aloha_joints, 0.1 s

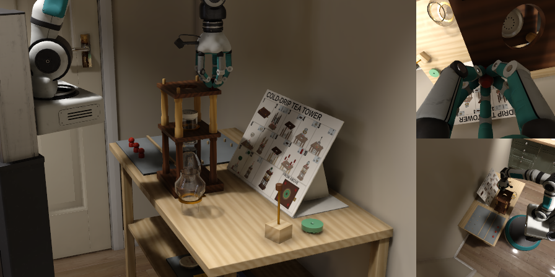R joints 29 9 113 0 58 -35, 461 -223 341, 1 -1 -100, 99 11 0, 14, tips 0 -14 145, 14 -5 145, 9 13 146, -9 12 146, -14 -4 146. Torso joints 682. Base. Camera -580 -1522 715, 59 75 -31, 79 -62 0
[0.508, 0.153, 1.969, -0.003, 1.011, -0.617, 0.09, 0.000, -0.014, 0.145, 0.014, -0.005, 0.145, 0.009, 0.013, 0.146, -0.009, 0.012, 0.146, -0.014, -0.004, 0.146, 0.682, 0.000, 0.000, 0.000]

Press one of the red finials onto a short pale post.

[0.506, 0.155, 1.967, -0.003, 1.014, -0.616, 0.00, 0.000, 0.007, 0.131, -0.012, 0.004, 0.124, -0.009, -0.011, 0.124, 0.009, -0.012, 0.124, 0.014, 0.005, 0.124, 0.682, 0.000, 0.000, 0.000]
